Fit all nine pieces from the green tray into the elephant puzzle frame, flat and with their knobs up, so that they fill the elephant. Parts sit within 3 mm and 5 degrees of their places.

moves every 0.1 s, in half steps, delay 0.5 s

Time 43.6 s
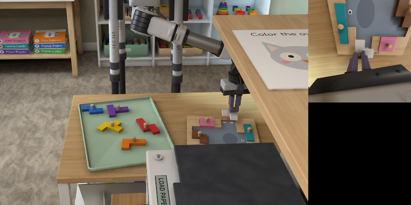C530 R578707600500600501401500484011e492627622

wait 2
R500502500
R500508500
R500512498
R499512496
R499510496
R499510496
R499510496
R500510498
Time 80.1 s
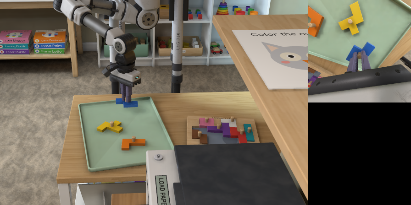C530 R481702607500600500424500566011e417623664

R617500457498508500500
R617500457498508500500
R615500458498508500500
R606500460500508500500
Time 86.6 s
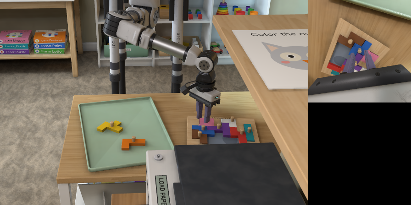C530 R545704583500600500437500578027e465629625

R385500468
R385500468500500502500
R387500468
R392502471
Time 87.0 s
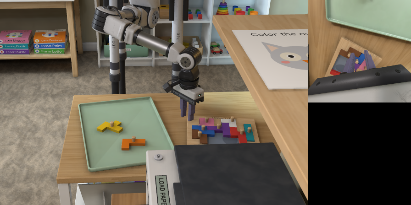C530 R526702577501600500437500578027e453628630

R396502472
R416508477
R439514484
R467522491
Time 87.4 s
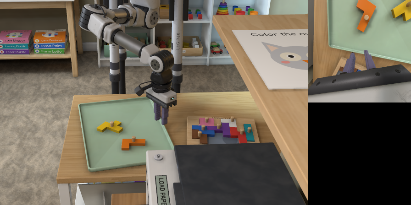C530 R503701571500600500437500578027e441628637

R486524495
R498520499
R500512500
R500506500
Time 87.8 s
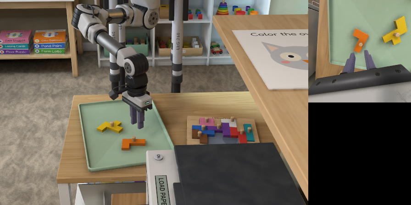C530 R485703566500600500437500578027e435631641

hold
hold
hold
hold
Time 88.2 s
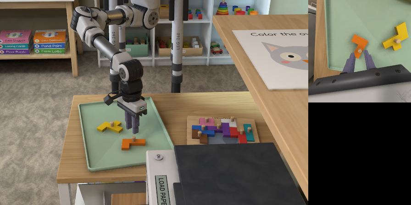C530 R483707565500600500437500578027e434632641

R502504500
R502510501
R505522503
R505532503
R504538501
R502538500
R500528500
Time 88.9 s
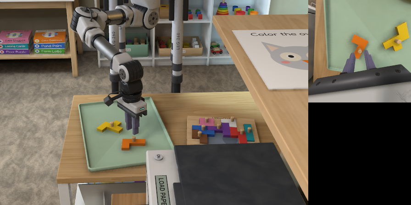C530 R483708565500600500437500578027e434633640

R500514500
R500504500
R500502500
R500500500500500500472
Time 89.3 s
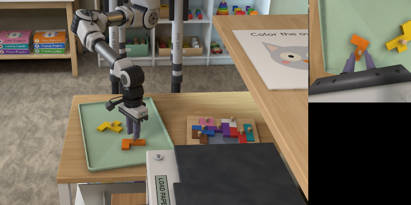C530 R484715565500600500437500578027e435637640

hold
hold
hold
hold
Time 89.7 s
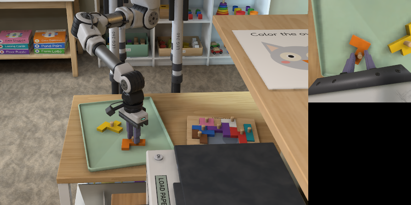C530 R484717565500600500437500578027e435638639

hold
hold
hold
R500494500
R500486500
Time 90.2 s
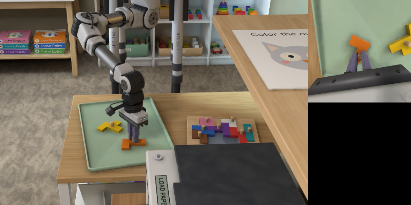C530 R484717565500600500437500578012e435638639

R500464500
R500444500
R504434499500494500500
R510438500500488500500
R527456500500472500500
R543476500500454500500
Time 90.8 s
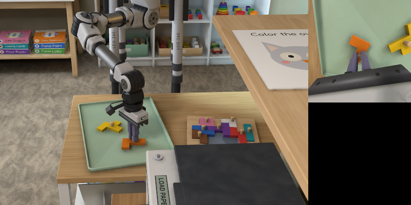C530 R484716565500600500437500578011e435636640

R559492498500438500500
R569498498500428500500
R574500499498424500500
R574500499498422500500
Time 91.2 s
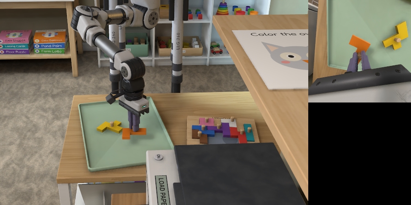C530 R486703565500600500432500574011e436630640

R574502499500422500500
R573502497500422500500
R573500497500422500500
R574498499498422500500
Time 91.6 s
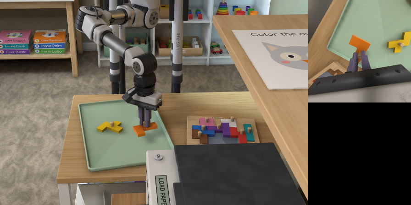C530 R498701565500600500407500536011e442631635

R574500499498422500500
R574500499500422500500
R574500499500422500500
R574500499500422500500
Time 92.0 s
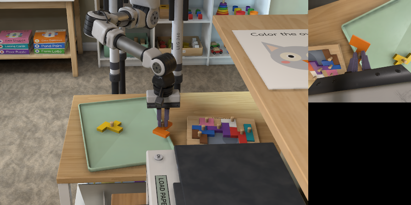C530 R514701565500600500402500480011e451634630

R573500497498422500500
R573500497498422500500
R574500499500422500500
R574500499500422500500
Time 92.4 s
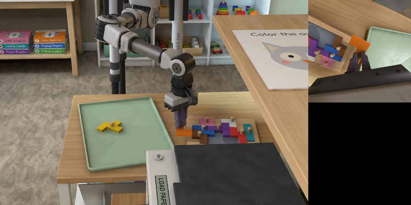C530 R529701565500600500428500431011e462636625

R572500499500422500500
R571500497498424500500
R567500498498430500500
R559502498500438500500
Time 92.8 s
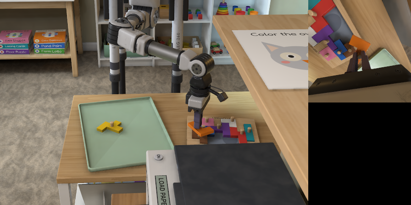C530 R545701564500600500476500403011e475639621

R541508498500454500500
R525516500500472500500
R512524499
R504528499500496500500
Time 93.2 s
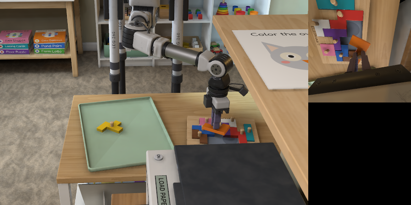C530 R560701564500600500531500405011e488641620

R500524500
R500514500
hold
hold
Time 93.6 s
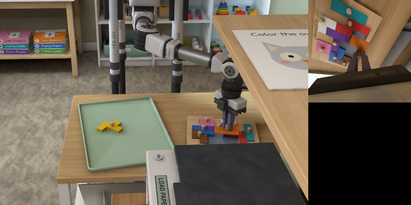C530 R568703564500600500557500418011e495643619

hold
hold
hold
hold
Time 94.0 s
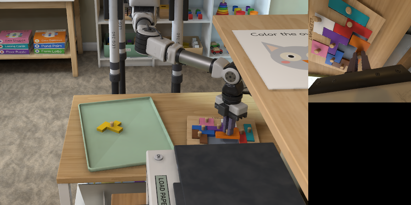C530 R568707564500600500558500418012e495645619

hold
R500502500
R500506502
R500510502
R501512504
R503512503
R503510505
R503510505500498500500
R503510503
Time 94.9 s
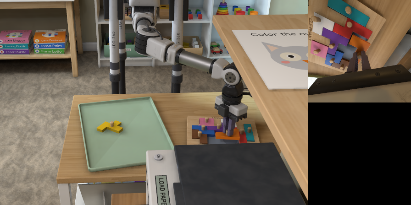C530 R568708564500600500558500418012e495645619

R502510500
R500508500
R500506500
R500506500
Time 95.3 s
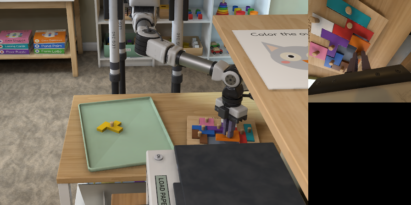C530 R568711565500600500558500418012e495646619

R500506500
R500506500
R500506500
R500508500
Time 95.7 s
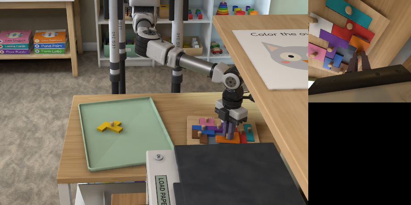C530 R568713565500600500558500419012e495647619

R500508500
R500508500
R502506500
R502506500
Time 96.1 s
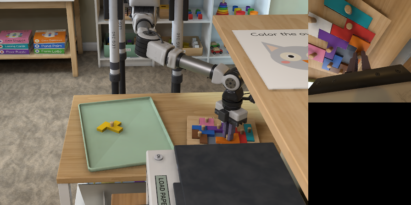C530 R568714565500600500558500419012e495648619

hold
hold
hold
R500500500500500500510
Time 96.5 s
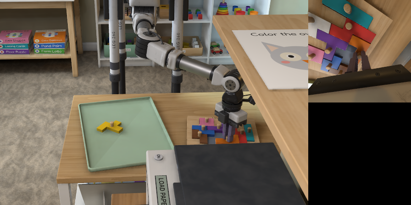C530 R569715565500600500558500419012e495649619

R500500500500500500509
hold
hold
hold
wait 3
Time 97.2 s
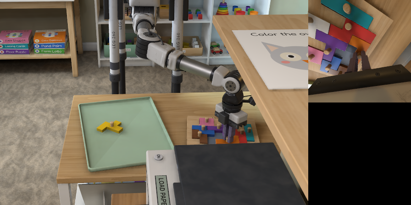C530 R569716565500600500558500419012e496649619

R500494500
R500484500500500500507
R500464500
R498446500
R486438503
R471444507
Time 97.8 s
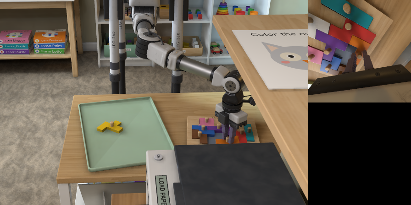C530 R569716565500600500558500419021e496649619

R439464513
R414482521
R393494526
R385498528
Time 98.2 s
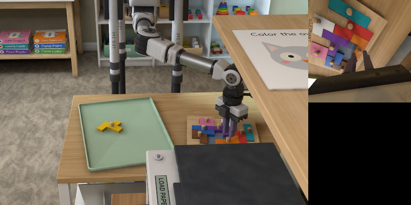C530 R568706566500600500558500419028e494644619

R381500529e380498531
R379500529e384502538
R379502529
R379502529
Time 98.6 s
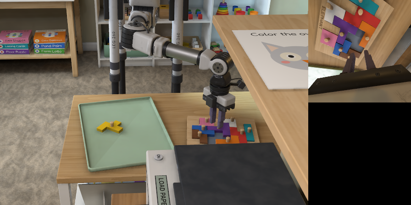C530 R552701569500600500558500419028e476639621

R379500529
R379500529
R379500529500500500500
R381500529
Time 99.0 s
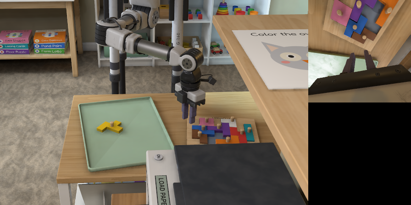C530 R527701575500600500558500419028e452639628

R381500529
R381500529
R383500528
R391502526
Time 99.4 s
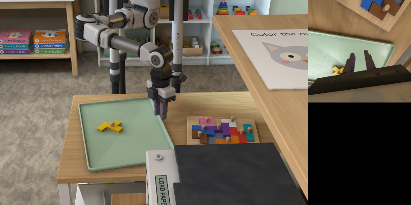C530 R502701581500600500558500419028e432638641

R413506521
R438512515
R467520508
R486526503
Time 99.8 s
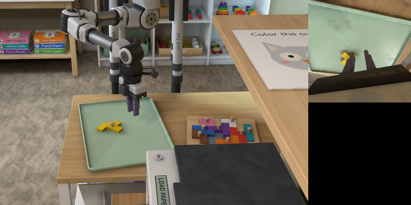C530 R477701586500600500558499419028e418638657

R496522501
R500512500
R500504500
hold
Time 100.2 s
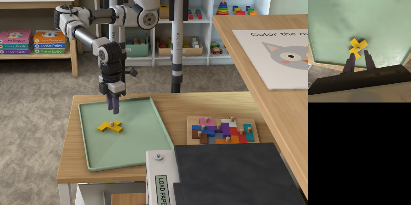C530 R463703590501600500558500419028e412639666

hold
hold
hold
R500504500
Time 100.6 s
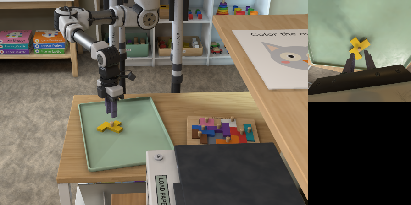C530 R462706590500600500558500419028e412641666

R500510502
R500524502
R500536502
R502544501
R502542501
R500530500
R500516500
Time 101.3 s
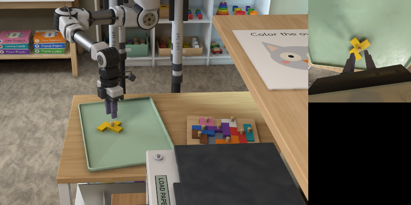C530 R462708590500600500558500419028e411642666

R500508500
hold
hold
R500498500500500500472
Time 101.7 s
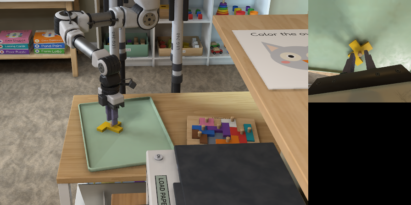C530 R463716590500600500558500419028e411646666

hold
hold
hold
hold
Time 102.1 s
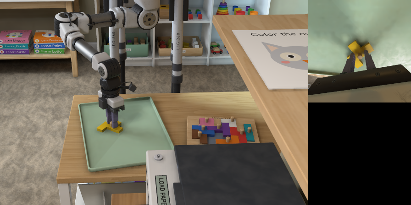C530 R463718590500600500558500419028e411646665

hold
hold
hold
R500494500
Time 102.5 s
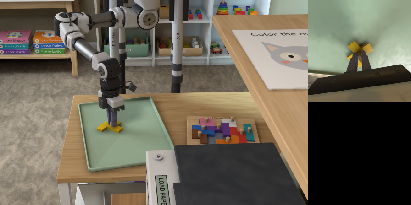C530 R463718590500600500558500419012e411646666

R500484500
R500464500
R500446500
R508436498
R520438497500498500500
R547458491500494500500
R573478487502490500500
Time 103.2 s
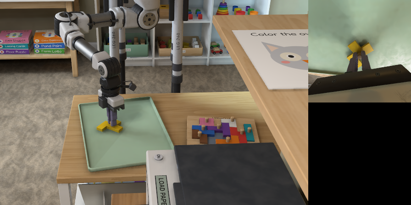C530 R463715590500600500558500419012e411644666

R599494482500486500500
R614498479500484500500e552506428
R620500479500482500500
R622500479500482500500
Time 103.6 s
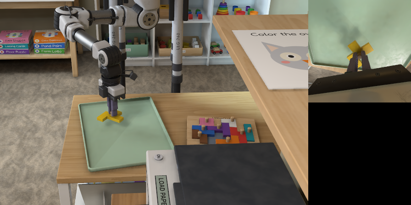C530 R465703590500600500559500419011e413638664

R622500479500482500500
R622500479500484500500
R620500477500484498500
R620500477498482499500
